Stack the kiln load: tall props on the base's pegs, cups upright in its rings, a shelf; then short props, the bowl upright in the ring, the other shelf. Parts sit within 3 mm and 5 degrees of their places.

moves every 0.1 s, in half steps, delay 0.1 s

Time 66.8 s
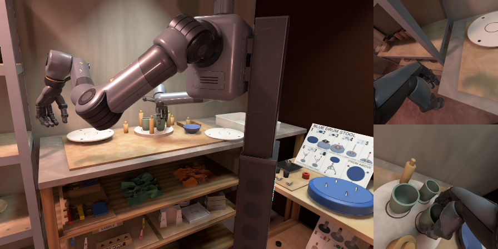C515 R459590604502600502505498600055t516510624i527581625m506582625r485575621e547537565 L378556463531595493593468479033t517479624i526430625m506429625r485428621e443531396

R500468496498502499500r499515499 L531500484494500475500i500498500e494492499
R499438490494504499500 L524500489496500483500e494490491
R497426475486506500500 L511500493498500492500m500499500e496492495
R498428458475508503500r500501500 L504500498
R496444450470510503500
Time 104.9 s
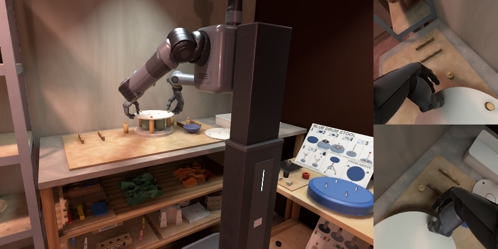C515 R474577630447582480568556547025t516523623i526571625m506558621r485571621e566526594 L419576593526591532577461550024t517478624i526429625m506444619r485429621e440530500

Rm500510503 Lm500488504
Lm500494502
R503492499501500498500 L501494498499502502500
R511462502502500497500 L502470497498508503500
R523438505504498493500 L503450495498518503500m500499500
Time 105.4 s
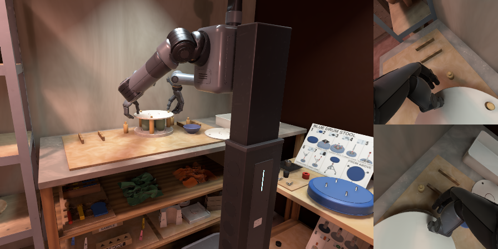C515 R475576630448583480569555547031t516523623i526571625m506570625r485571621e566526594 L419575593525591531578462549031t517478623i526429625m506430624r485429621e440530500

R549438509508496484500 L504452493495526504500
R573454512511494474500 L506466490493532507500
R584470517513494468500e539480520 L508478491493534507500
R590480518514494466500e542480519 L508484491493534507500
R590484518514494466500e546468524 L507486493495534508500
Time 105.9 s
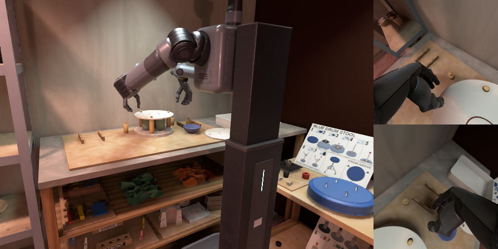C515 R495563634470594488577532555031t516523623i526571625m506570625r485571621e575521600 L421565590527595518592470525032t517478623i526429625m506429624r485429621e435526497

R589486516513494468500e549450531 L508488491496534507500
R583486514514496471500e548442530 L509490489496534507500
R576488514512498472500e538448522 L507492488496534510500
R563490513509498478500e528456515 L506492490498534511500
R546492510506498483500e519464512 L506494490497534508500
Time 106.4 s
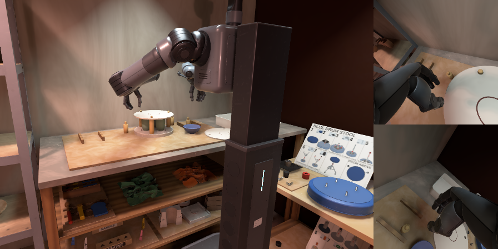C515 R516559638494600498580506560031t516523623i526571625m506570625r485571621e586510605 L422562587522597507597478497032t517478623i526429625m506429624r485429621e432523493

R523496505504498490500e510480506 L509494489497534508500
R507500500e501492503 L509494489499534509500
L507494488501534510500
L507496488501532510500
L510496487501534510500
